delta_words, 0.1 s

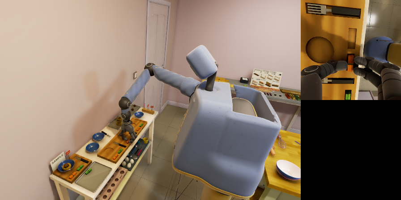R -144 961 1088, 5 100 -2, 92 -6 -38, 16, tips 0 -20 159, 15 18 161, -15 18 161. Base. Camera 994, 2 46 89, 100 -5 0

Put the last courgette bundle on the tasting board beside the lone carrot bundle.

R left 2 up 18 near 3 open 1t500500500i500500500m500500500 B500500500
